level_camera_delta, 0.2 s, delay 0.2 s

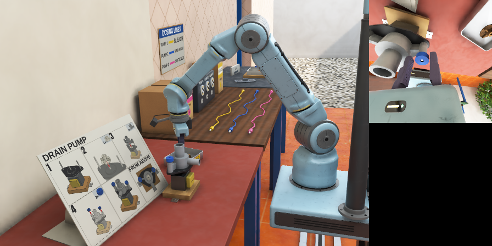R -39 492 1293, -1 100 0, -14 0 99, 36. Base. Camera 643, -2 30 95, 100 5 0

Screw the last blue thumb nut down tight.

R507461499 B500500500
